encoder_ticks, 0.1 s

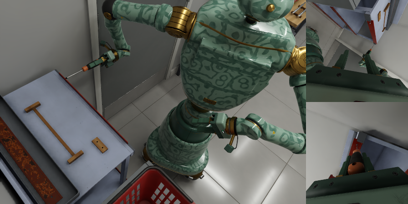R joints -34 80 -63 94 -17 -136 102, 132 -609 908, 87 -49 1, -26 -47 -84, 32. L joints 57 37 -69 126 93 -61 97, 333 -34 1036, -4 -80 -60, 7 -60 80, 50. Torso joints 379. Base. Camera 870 -167 1838, -58 -7 -81, -31 94 14
1662,2955,1329,3118,1860,502,3210,32,2701,2464,1262,3479,3104,1352,3147,50,379,0,0,2048

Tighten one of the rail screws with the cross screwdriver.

1664,2959,1330,3118,1857,509,3213,22,2702,2462,1262,3477,3105,1352,3147,50,379,0,0,2048
